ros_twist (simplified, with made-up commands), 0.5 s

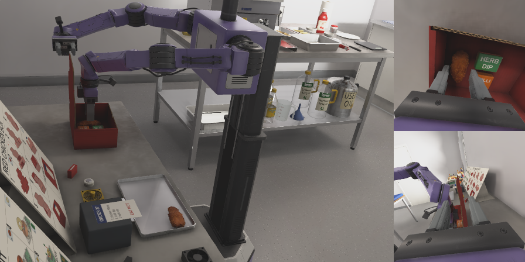R 631 -169 1104, 1 100 -2, 100 -1 -3, 42. L 557 -42 890, 0 0 -100, 2 100 0, 46. Base. Camera 755 1462 1603, -36 -82 -44, -93 34 13

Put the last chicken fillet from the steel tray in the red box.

right_twist: {linear: {x: 0.000, y: 0.000, z: 0.000}, angular: {x: 0.00, y: 0.00, z: 0.00}}
right_gripper: {position: 0.042}
left_twist: {linear: {x: -0.016, y: 0.146, z: 0.118}, angular: {x: 0.00, y: 0.00, z: 0.33}}
left_gripper: {position: 0.046}
cmd_vel: {linear: {x: 0.000, y: 0.000}, angular: {z: 0.000}}
